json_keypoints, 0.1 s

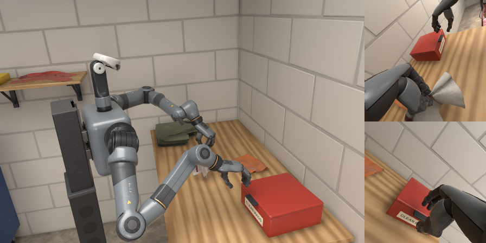R 465 -385 171, 25 -8 -97, 92 -28 26, 40, tips 17 19 123, 26 75 125, 6 75 125, -15 75 121. L 495 -73 179, -6 4 -100, -59 80 7, 1, tips 15 -25 123, 23 -41 121, 6 -42 122, -13 -47 121. Base. Camera -120 -1192 844, 38 85 -37, 90 -43 -6
{"right": {"points": [435.2, -375.4, 286.5, 437.1, -376.2, 162.8, 492.7, -393.2, 178.4], "thumb": [16.8, 18.5, 123.1], "index": [26.1, 75.3, 124.6], "middle": [5.6, 75.1, 124.7], "ring": [-15.1, 75.3, 121.1]}, "left": {"points": [502.8, -77.8, 298.3, 489.3, -64.7, 179.4, 501.5, -81.2, 178.0], "thumb": [15.5, -24.6, 122.5], "index": [23.0, -40.9, 121.3], "middle": [5.6, -42.4, 122.1], "ring": [-12.6, -47.3, 120.8]}, "base": [0.0, 0.0, 0.000]}

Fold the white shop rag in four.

{"right": {"points": [435.2, -375.5, 286.5, 437.1, -376.3, 162.7, 492.8, -393.4, 178.4], "thumb": [16.7, 18.3, 123.1], "index": [26.1, 76.0, 124.6], "ring": [-15.4, 75.3, 121.1]}, "left": {"points": [492.2, -77.7, 298.1, 475.7, -65.0, 179.4, 489.8, -79.1, 177.7], "thumb": [20.8, -60.3, 107.8], "index": [22.2, -25.3, 111.3], "middle": [5.6, -36.2, 117.9], "ring": [-13.0, -47.4, 120.4]}}
